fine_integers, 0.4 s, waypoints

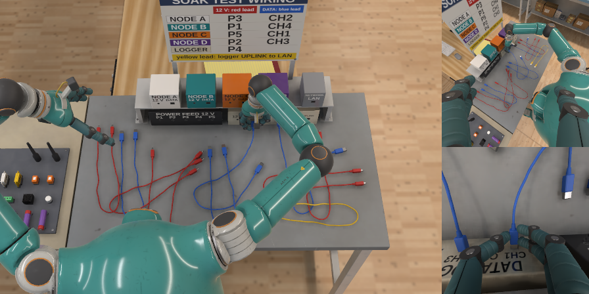R 514 -408 907, 7 5 -100, 15 99 6, 9, tips 0 -16 145, 12 10 146, -12 10 146. L 295 29 1414, 19 -60 -78, -95 -30 0, 126, tips 0 75 145, 12 -74 147, -12 -74 147. Base. Camera -428 -143 2433, 50 -8 -86, -19 -98 -2
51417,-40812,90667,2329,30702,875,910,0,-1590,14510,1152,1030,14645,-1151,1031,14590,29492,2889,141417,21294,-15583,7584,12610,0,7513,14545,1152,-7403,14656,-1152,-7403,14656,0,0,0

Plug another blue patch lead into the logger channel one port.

52925,-41138,90719,2241,30251,790,6,0,866,13257,1151,-921,13693,-1151,-714,13743,29472,2863,141428,21291,-15584,7583,12610,0,7513,14545,1151,-7403,14656,-1152,-7404,14655,-8,3,0
